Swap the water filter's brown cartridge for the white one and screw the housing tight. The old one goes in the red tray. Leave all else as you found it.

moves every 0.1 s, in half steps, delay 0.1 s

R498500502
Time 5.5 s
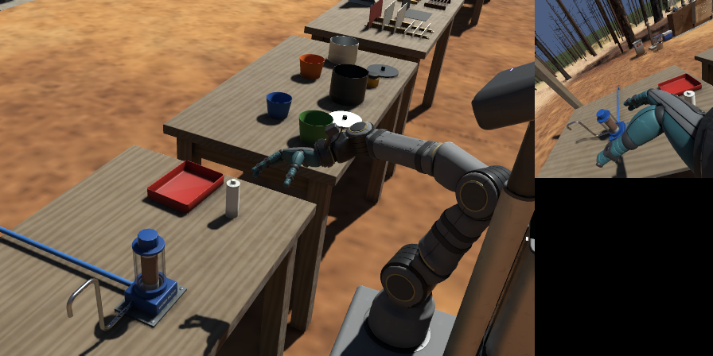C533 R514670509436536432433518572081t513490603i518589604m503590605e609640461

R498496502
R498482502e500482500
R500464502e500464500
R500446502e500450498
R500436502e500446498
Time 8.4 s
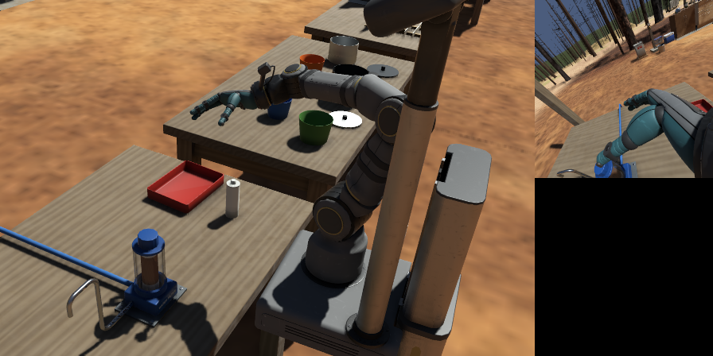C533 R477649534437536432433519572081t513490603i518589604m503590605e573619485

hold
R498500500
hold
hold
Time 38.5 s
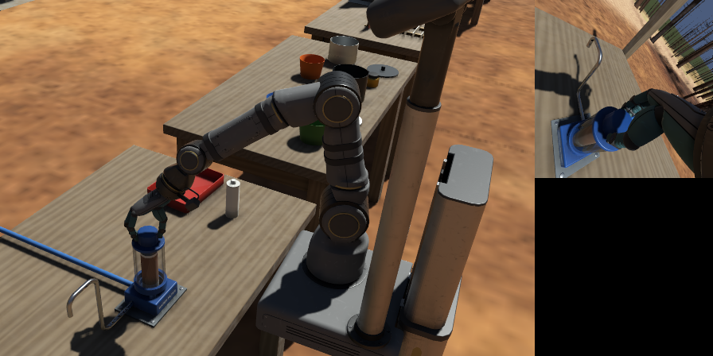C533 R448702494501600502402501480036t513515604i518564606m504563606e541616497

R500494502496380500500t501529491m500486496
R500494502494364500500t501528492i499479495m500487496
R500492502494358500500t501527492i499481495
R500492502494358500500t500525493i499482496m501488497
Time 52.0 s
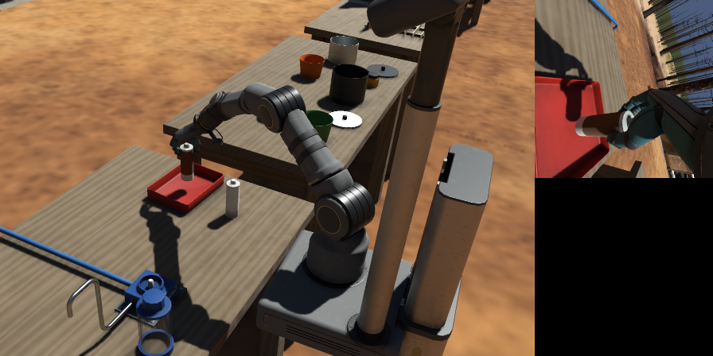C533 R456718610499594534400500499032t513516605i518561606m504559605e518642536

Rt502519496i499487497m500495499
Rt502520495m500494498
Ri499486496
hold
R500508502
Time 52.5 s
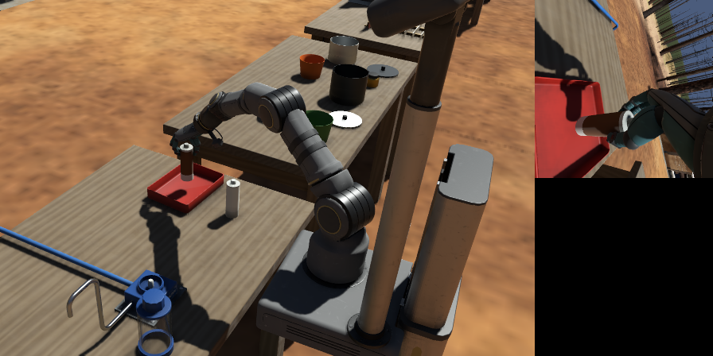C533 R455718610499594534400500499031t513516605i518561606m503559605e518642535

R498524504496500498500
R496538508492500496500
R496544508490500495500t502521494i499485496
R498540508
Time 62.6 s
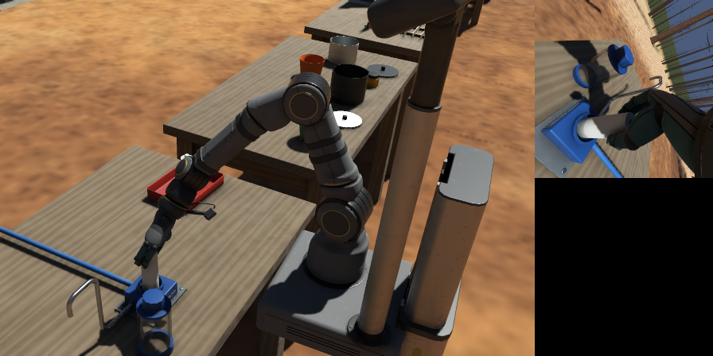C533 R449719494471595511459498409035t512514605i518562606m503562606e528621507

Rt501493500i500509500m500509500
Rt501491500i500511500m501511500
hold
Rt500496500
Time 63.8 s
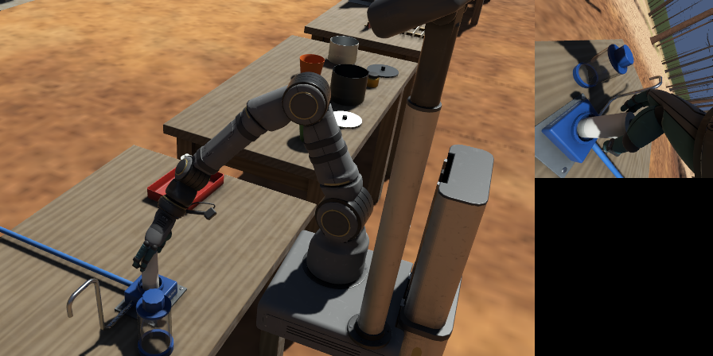C533 R449719494471595511459498409057t512505605i518574606m504574606e528621507

R519440483498500496500
R524424459497500490500
R526428429493500484500
R522444401491500475500
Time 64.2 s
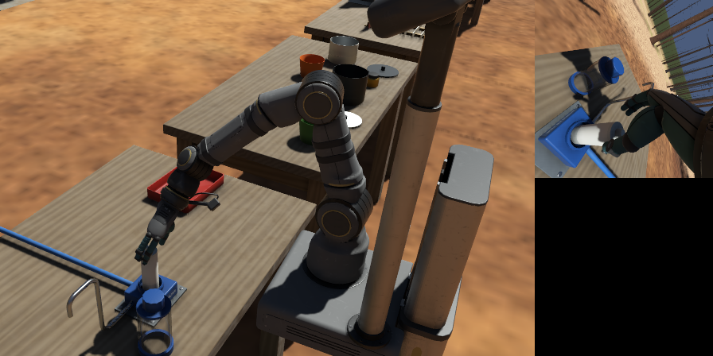C533 R452710490473596510459498409060t512503605i518575606m504575606e534618503

R517462383490498469500
R513474375488498467500
R511482380488498469500
R510488400489500473500
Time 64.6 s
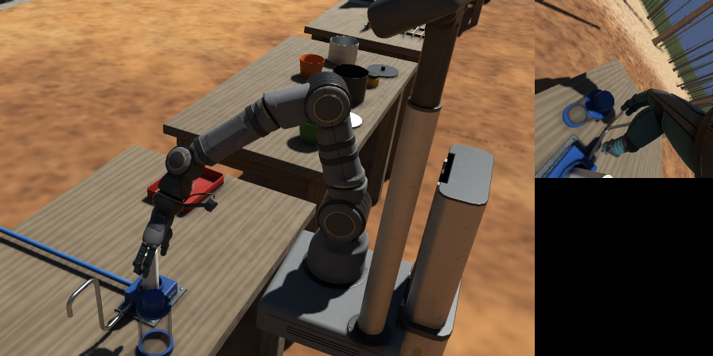C533 R455703471489599504459500409060t512503605i518576606m504575606e537617499

R506492428491500479500
R504496460
hold
hold
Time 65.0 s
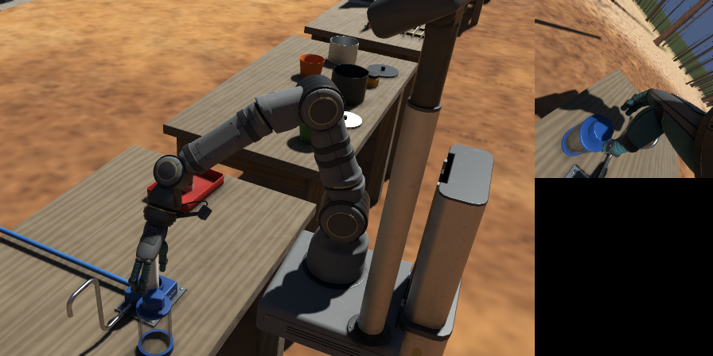C533 R457702459500600500459500409060t512503605i518576606m504575606e533618498

R500498500
hold
R500502502t500502500i500499500m500498500
R498516502t500504500i500498500
R498532502t501517499i500490500m500494499
R498550502t500501500i500501500m500499500
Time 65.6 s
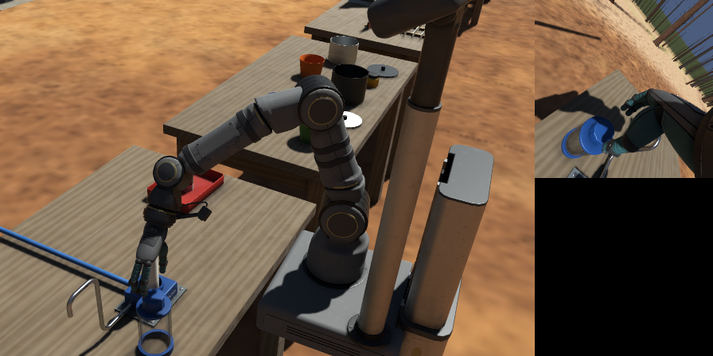C533 R457703459500600500459500409058t513504605i518575606m504574606e532619498

R498560500t501512499i500492499m500494499
R500560500t500499500i500499500m500498500
R500550500t500503500i500492500m500492500
R500534502t499503500i500495500m500490500
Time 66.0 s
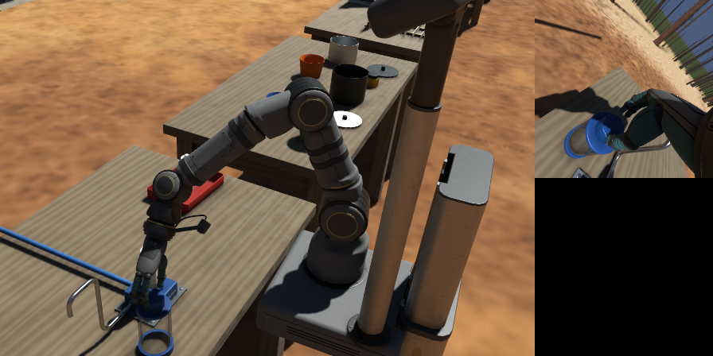C533 R457711458500600500459500409042t513514604i518568605m504569605e527621499

Rt500499500i500495500m500495500
Ri500499500m500495500
Rt501514497i500491498m500497499
Rt502531492i499482496m500492498
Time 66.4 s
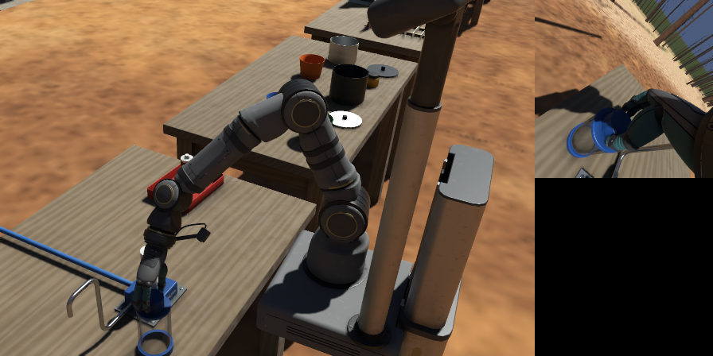C533 R457716458500600500459500409040t513511605i518564606m504563605e525622499

Rt504541485i499475492m500489496
Rm500488496
Rt504540484i499473491m501486496
hold
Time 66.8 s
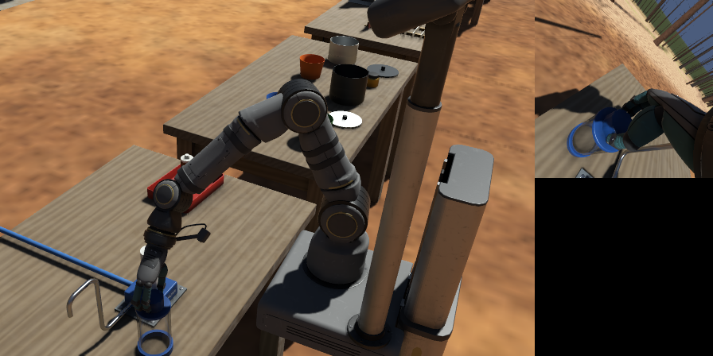C533 R457716459500600500459500409036t513515604i518563605m503562605e525622499

Rt504538485
Rt503536487i500475493m501487496
Rt502533489i500478494m501489497
R500502504t502530491i500479495m501490497
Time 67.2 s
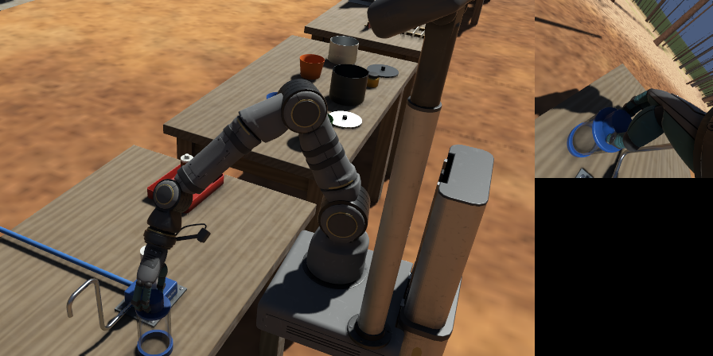C533 R457716458500600500459500409036t513515604i517563605m503562605e525622499

Rt502527492i500481495m500491497
Rt501525493i500482496m500491498
Rt501524494i500483496m500492498
hold
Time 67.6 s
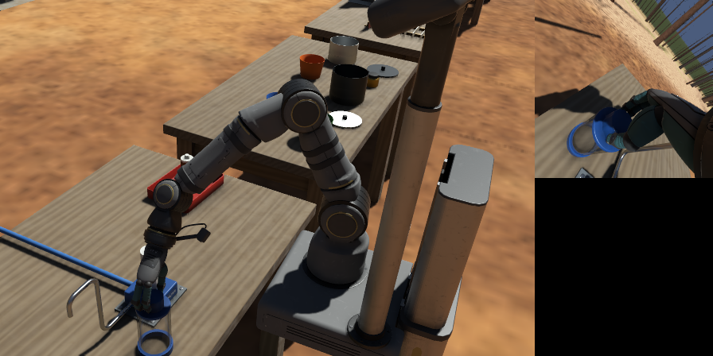C533 R457716459500600500459500409036t513514604i518563605m503563605e525622499

Ri499483496
Rt502527493i499482496m501491498
R498488502t502530491i498481495m501490497
R498464502t503532490i498479494m501489497
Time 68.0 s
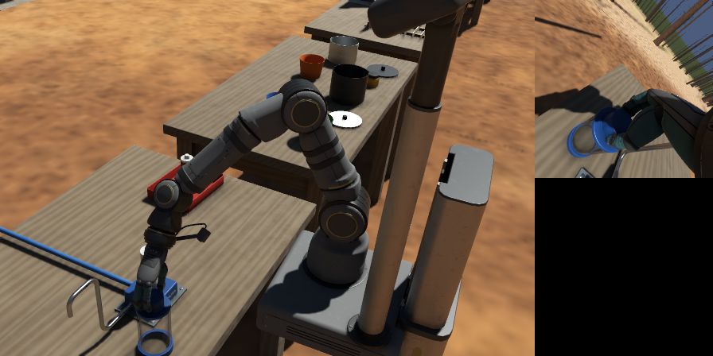C533 R457716459500600500459500409036t512514604i519563605m503563605e525622499

R498430506
R499398510
R497376520500498500500
R494368532
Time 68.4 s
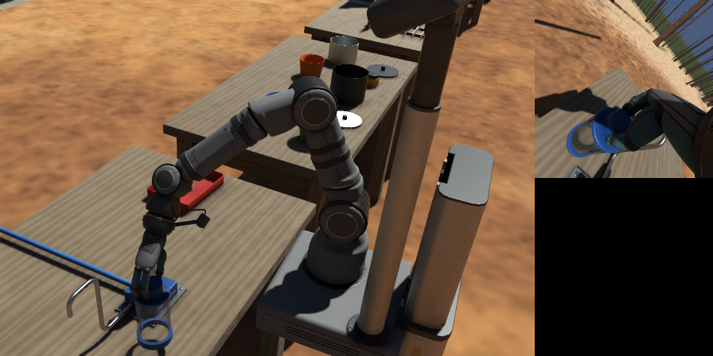C533 R456705459500600500459500409036t512514604i517563605m503562605e530620498

R489370547500496500500
R486376561500496500500
R484388577500494500500t503531491i500480495m500490497
R481400593500494500500
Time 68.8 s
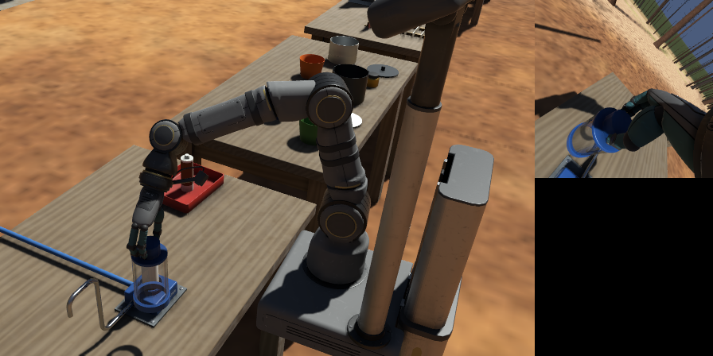C533 R454684467500600500461500408036t512514604i517563605m503562605e537617498

R476414607500492500500
R473430617500492500500t503529491i499481495
R476456611500492500500
R481490595t503527492i499482495m501491497
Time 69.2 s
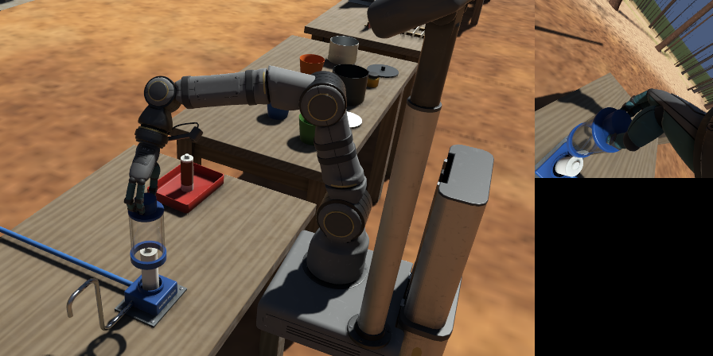C533 R450670484500600500465500406036t512514604i518563605m503563605e535618501

R486510567500496500500
hold
R497506516
hold
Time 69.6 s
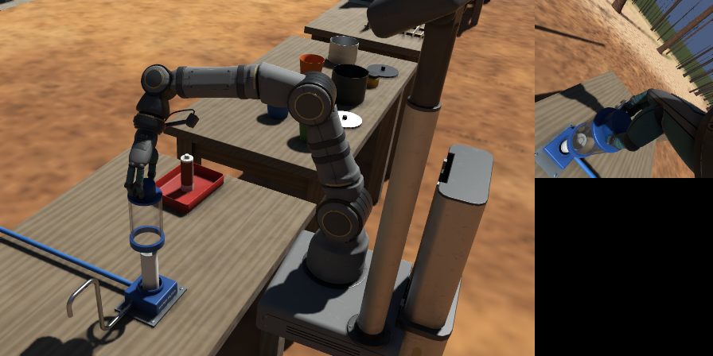C533 R448671494500600500467500405036t513514604i518563605m504563605e531620505

Rt503528492
hold
R500502502500496500500
R500512502500482500500
R500526502500464500500
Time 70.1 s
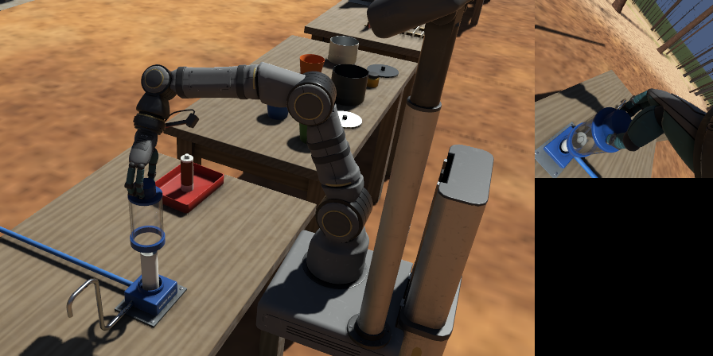C533 R448671494500600500468500405036t513514604i518563605m504562605e530620505

R500542500500442500500
R500556500500424500500
R500566500500412500500e421550516
R500570502500406500500e419556509
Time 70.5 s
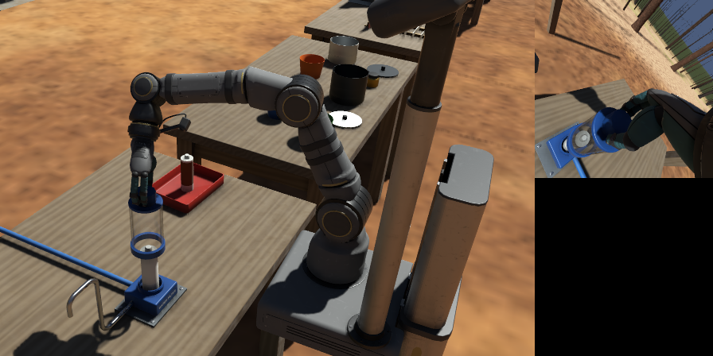C533 R448677494500600500495500400036t513514604i518563605m504562605e523624508

R500570502500406500500
R500570502500406498500
R502570502500406498500
R502568502500410500500
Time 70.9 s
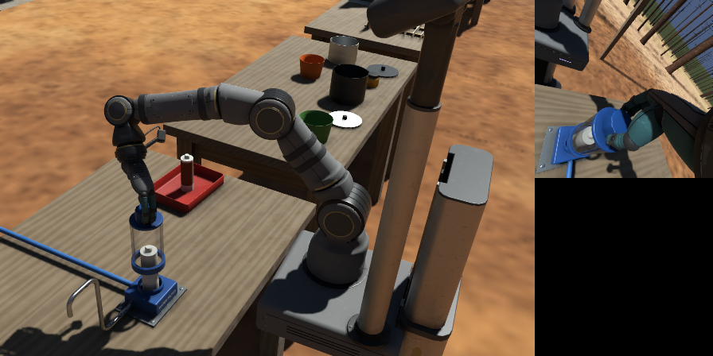C533 R448689494500600500546500411036t513514604i518563605m504562605e511633509

R502558502500426500500
R500546500500444500500
R500534500500466500500
R502526500500488500500
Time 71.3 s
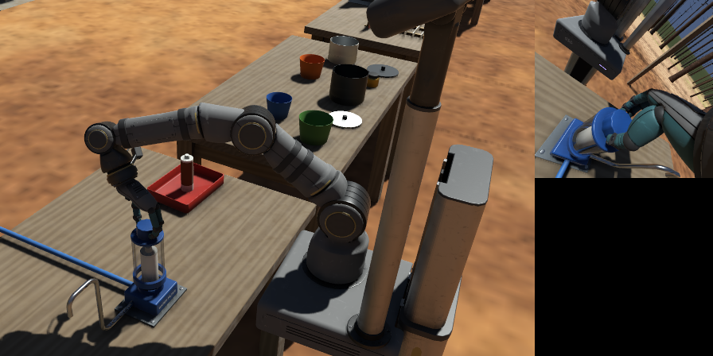C533 R448699494500600500580500440036t513514604i518563605m504562605e503641507

R502516502500518500500
R502508502500546500500
R500502502500582502500t503528492i498479495m500489497
R498502502500612500500t503530491i498479494
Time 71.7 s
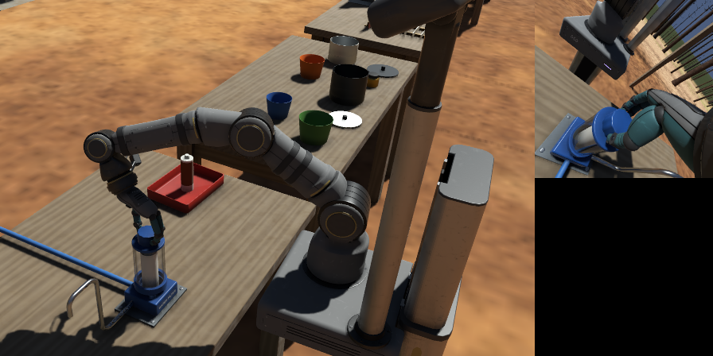C533 R448702494500600500578500438036t513515604i519564605m504563605e502642508

R498502502500632500500
R498502502500642500500
R498502502500646500500
R498502502500646500500
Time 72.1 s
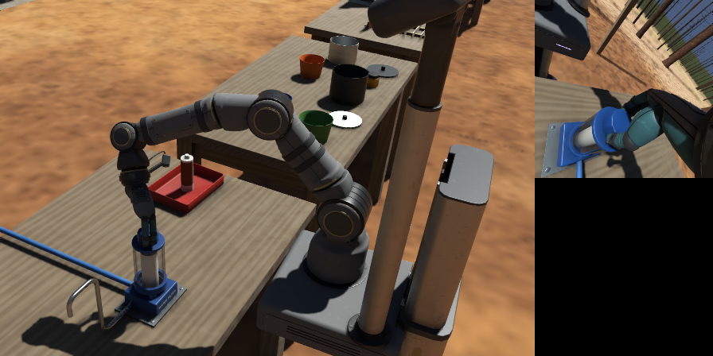C533 R448703494500600501524501403036t514515604i517563605m503563605e513631510

R500502502498644500500
R500502502500644500500
R500502502500644500500
R500502502500640500500
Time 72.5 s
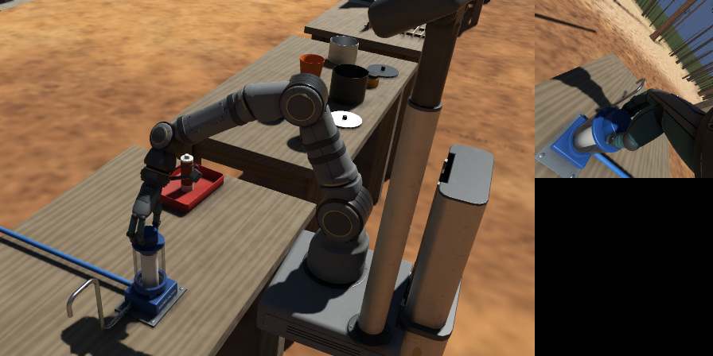C533 R448703494500600500446500416036t514514605i517563605m503562605e528621505

R500502504500618502500
R500502504500594502500
R500502502500574502500
R500502502500566500500
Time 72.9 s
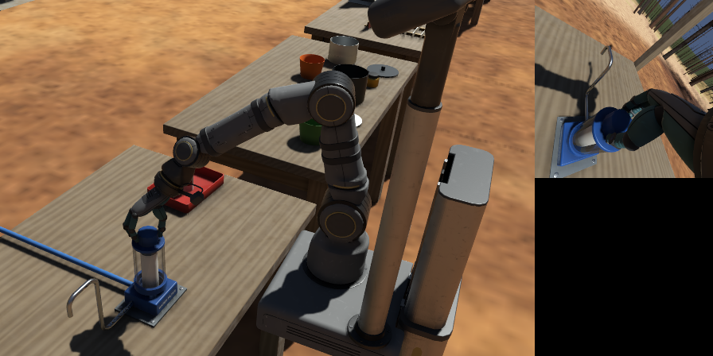C533 R448703494501600501404501471036t514514604i517563605m503562605e540616499

R500502502500564500500
R500502502500564500500
R500502502500564500500
R500502502502564500500
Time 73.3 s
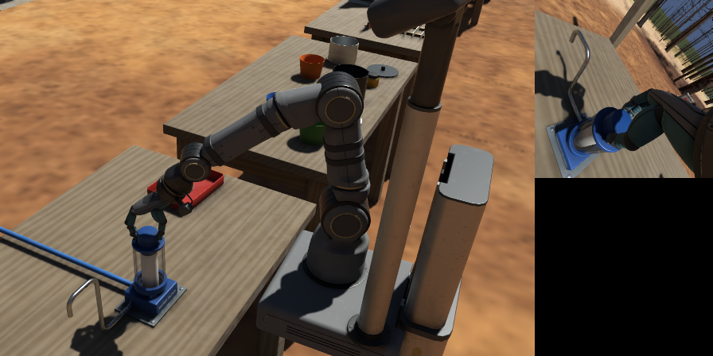C533 R448703494501600500400501508036t513514604i517563605m503562605e542616496

R500502504502570500500
R500502504504592500500
R500502504504616500500
R500502504504634500500t502530491m501489497
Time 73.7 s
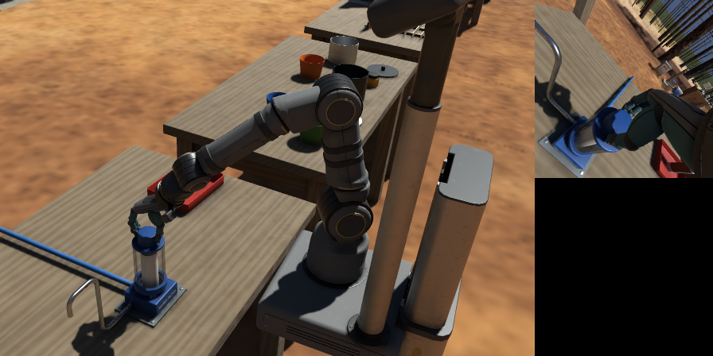C533 R448703494501600499415501552036t513515604i517563605m503563605e538617493

R500500504504642500500e415534451
R500500502504644500500
R500500502504644500500
R500500502502642498500
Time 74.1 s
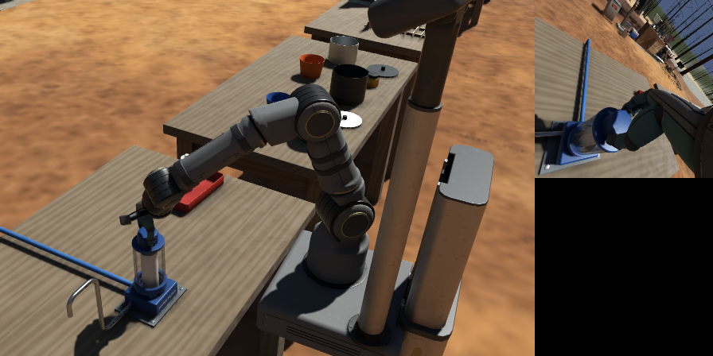C533 R448703494500600499467501594036t512514604i517563605m503562605e528621488

R502500502502642498500
R502500500500642498500
R500502500500638498500t502522495i500486497m501492498
R500502500500618498500t501506499i500496499m500498499
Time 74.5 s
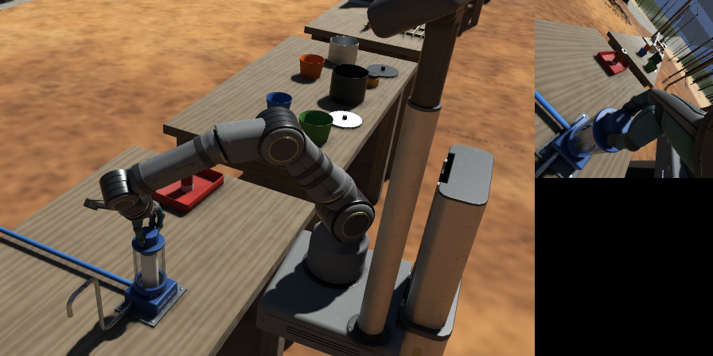C533 R448703494499600500545501589036t511514604i517563605m503563605e513631483

R500502500500592498500t500499500i500501500m500501500
R500500500500556498500t500498500i499501500m500501500
R500500500t500498500i499501500m500501500
Rt501497500i499502500m500502500
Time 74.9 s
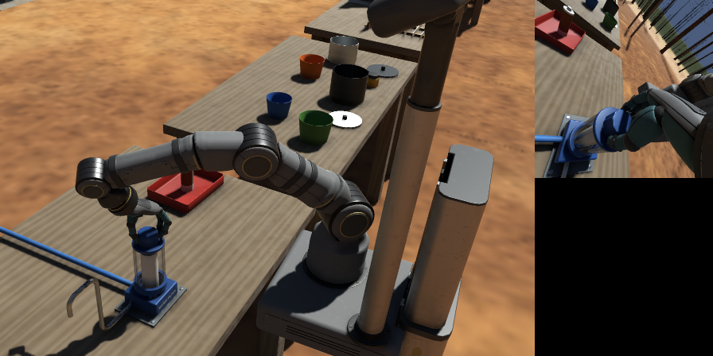C533 R448703494499600500586500551040t511513604i518565605m503565605e504640484

Rt501494500i500505500m500505500
Rt501492500i500510500m500510500
Rt501494500m500507500
Rt501497500i500503500m500503500
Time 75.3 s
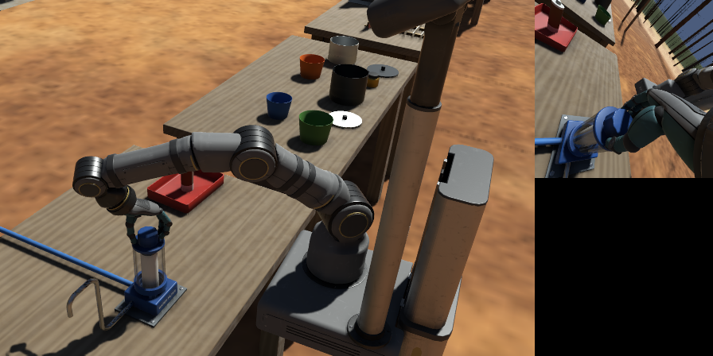C533 R448703494500600500588500547050t511508604i517570605m503570605e503641484

R502500502500486500500t501500500
R500500502500464500500
R502498502500432500500
R500498502500400500500
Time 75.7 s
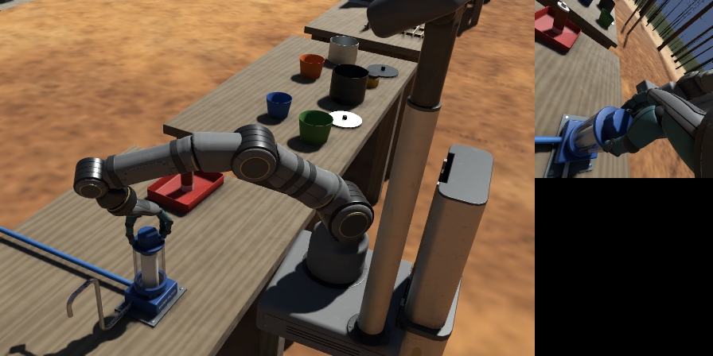C533 R448703494500600500585500553056t512505604i517574605m503573605e504640484

R502498502500376500500
R502498502500364500500
R502498502500358500500
R500498502500358500500
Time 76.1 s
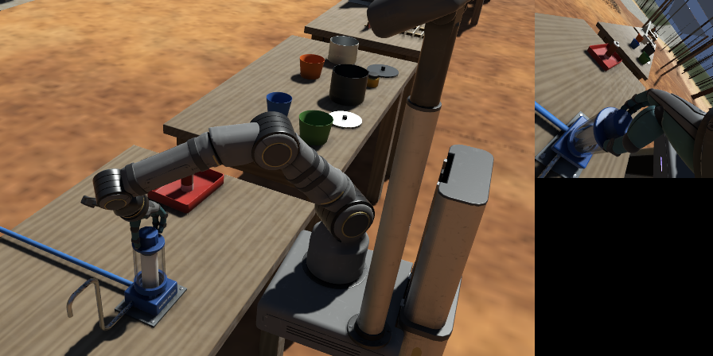C533 R448703494500600500538500592055t512505604i517574605m503573605e514631482

R500498500500358500500
R502500500500358500500
R502500500500358500500
R502500500500358500500
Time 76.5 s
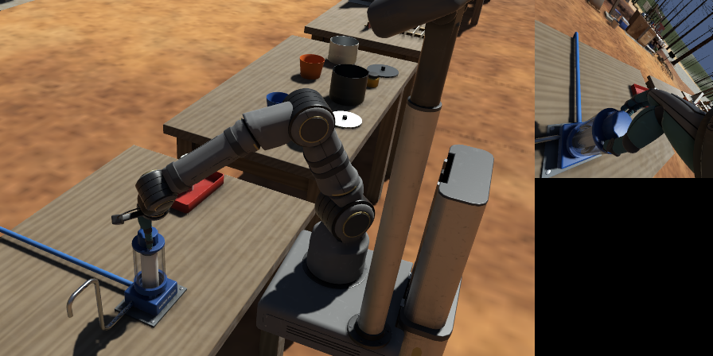C533 R448703494500600500460500592055t512506604i517574605m503573605e529620487

R502500500500374500500
R502498500500396502500
R500498500498418502500
R498498502498430502500
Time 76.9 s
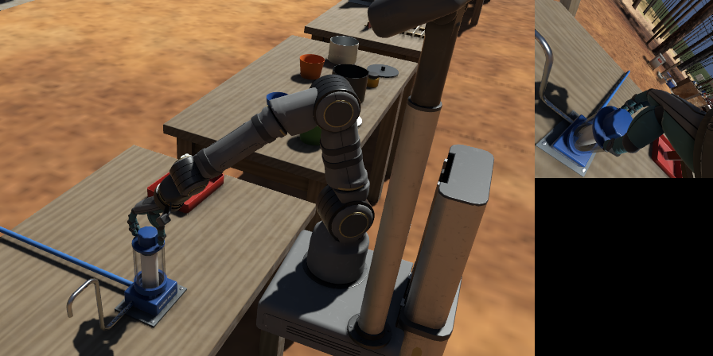C533 R449704494501600500409501541055t512506604i517574605m503573605e540616494

R498498502500434502500
R498498504500436502500
R498498504502436502500
R498498502500436502500
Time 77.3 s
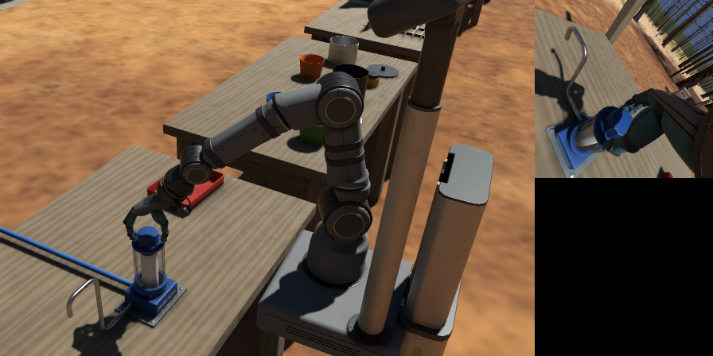C533 R449703494501600500400501504055t512506604i517574605m503573605e542616496

R498496500500434502500
R498496500498418500500
R498498500498394500500
R496496500498372502500
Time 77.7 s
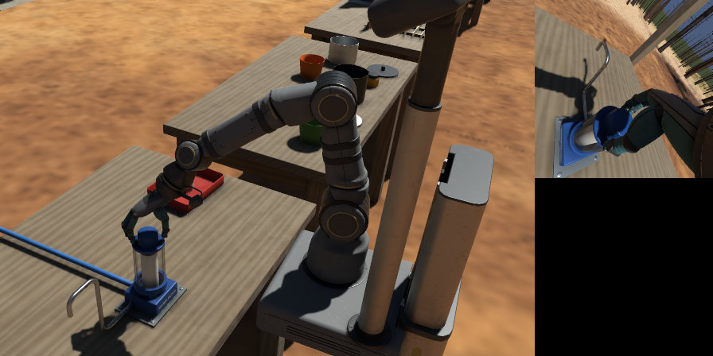C533 R449703494501600501405501468055t512506604i517574605m503573605e539616499

R496498500496360504500
R498498502496358502500
R500498502498358502500
R502500504498358500500
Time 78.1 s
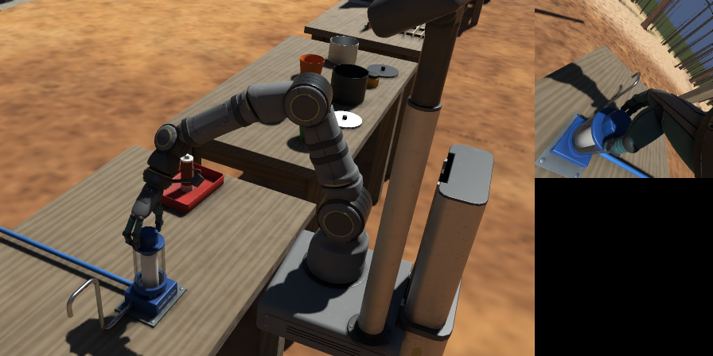C533 R448703494500600500452500412055t512506604i517574605m503573605e527621505

R502500504500358500500
R502500504500358500500
R502498502500360500500t500502500i500499500m500499500
R502498502500374498500t500507500i500493500m500493500
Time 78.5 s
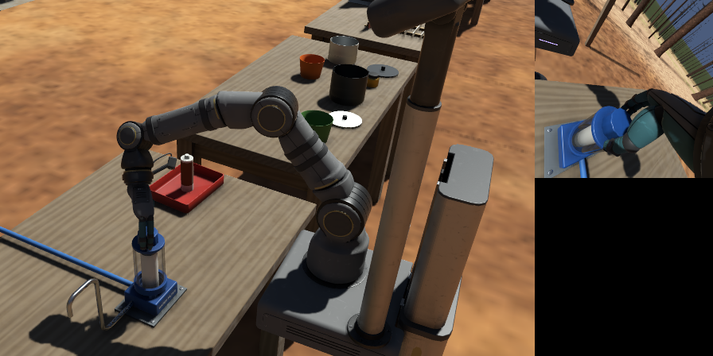C533 R448703494499600500530501405055t512506604i517574605m503573605e511632510

R500498502500398498500t500512500i500488500m500488500
R500498502500448498500t500512500i500488500m500488500
R500498500500502500500t500505500i500497500m500499500
R502500502500558500500t501517496i500490498m501497498
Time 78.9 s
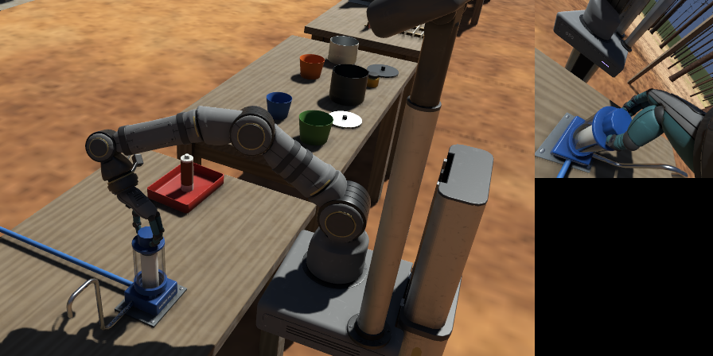C533 R448703494500600500579500439039t513514605i517566606m503564606e502642508

R502500502500600500500t503531490i500480495m501492497
R502500502500626500500t505537486i499476493m501488496e567432512
R502498500500638500500i499476493m500489497
R502498500498642500500t506538485i499473492m500485496
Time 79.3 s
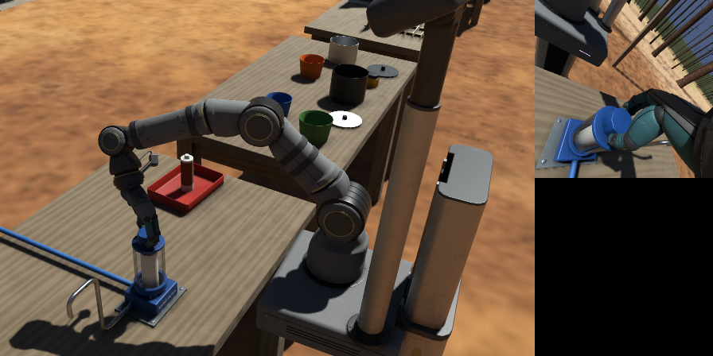C533 R448703494500600500547501412036t511516604i518565605m504564605e508635510

R502498500498644500500t506538484m500486496
R500498500498644500500i499474492
R502500500500644500500t506536486i498477493m500489497
R502500500500644500500t506533489i498479495m500490498
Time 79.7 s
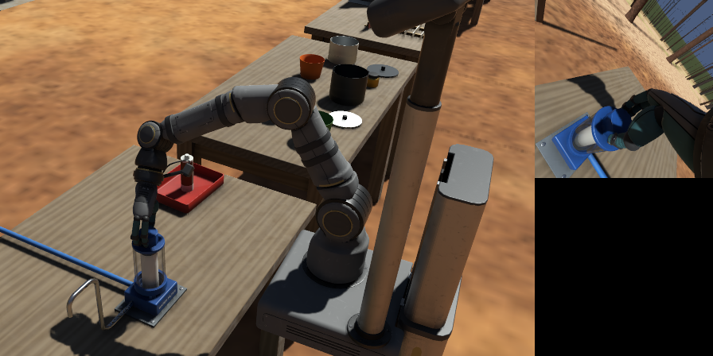C533 R448703494500600500470500405035t511515604i519564605m503562605e523624507

R502500500500644500500t506530490i498481495m500492498
R500500500500628500500t506528492i499483496m501492498
R500500500500602502500t506525493i499484496m501493498
R500500500500580502500
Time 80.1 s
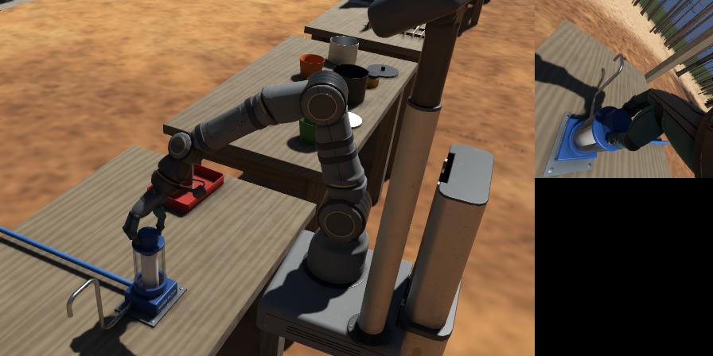C533 R448703494501600501411502454036t512515604i517564605m503563605e537617500

R500500500500568502500
R500500498500566502500t504527492i499482496m500492498
R500500498500564502500t504531490i499479495m501490497
R498500498500564502500t504532489i499477494
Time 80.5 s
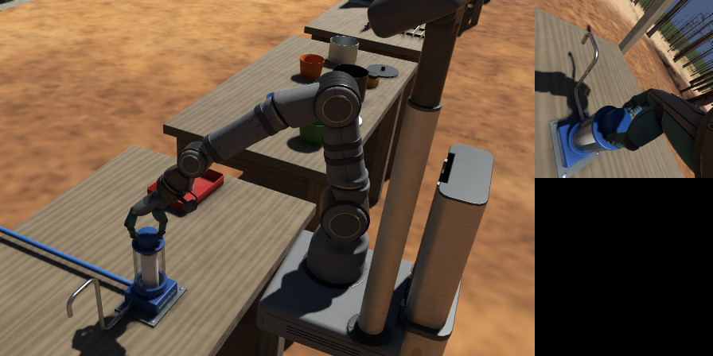C533 R449703495501600501400501495036t513516604i517565605m503563605e541616497

R498500500500566502500m501489497
R498500500500568502500t505532489
R498500500502586502500
R496500500502608502500
